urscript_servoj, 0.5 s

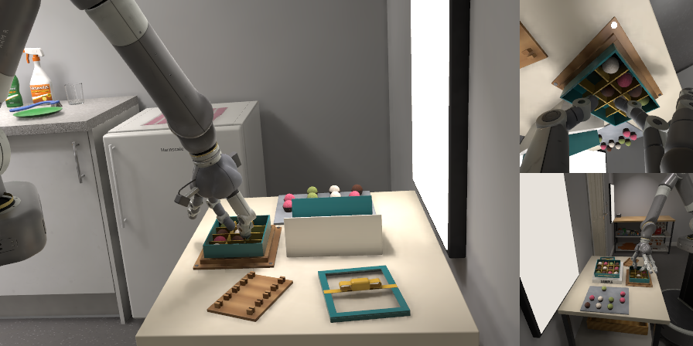R joints 39 26 34 130 -12 13 -111, 544 -15 67, 31 16 -94, -29 96 7, 28, tips 0 -27 176, 30 121 160, 0 25 178, -30 121 161. Torso joints 685. Base. Camera 167 -1112 515, 36 89 -28, 91 -40 -9
servoj([0.6847, 0.4558, 0.5927, 2.2656, -0.2097, 0.2355, -1.9418])
rq_move(208)
set_thumb([0.000, -0.027, 0.176])
set_index([0.030, 0.121, 0.160])
set_middle([0.000, 0.025, 0.178])
set_ring([-0.030, 0.121, 0.161])
set_torso([0.685])
set_base([0.000, 0.000, 0.0000])

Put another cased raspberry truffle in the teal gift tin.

servoj([0.4763, 0.4873, 0.5109, 2.0626, -0.2929, 0.4742, -1.8672])
rq_move(188)
set_thumb([0.000, -0.033, 0.176])
set_index([0.030, 0.124, 0.157])
set_middle([0.000, 0.031, 0.178])
set_ring([-0.030, 0.125, 0.158])
set_base([0.000, 0.000, -0.0003])
